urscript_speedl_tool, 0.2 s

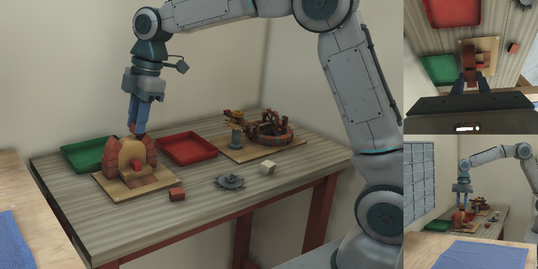R -132 375 844, -17 98 -12, 57 0 -82, 29. Camera 497, 2 42 91, 100 -4 0

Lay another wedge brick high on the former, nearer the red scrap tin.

speedl(in_tool([0.005, -0.001, 0.033, 0.00, 0.00, 0.00]), a=5)
rq_move(207)
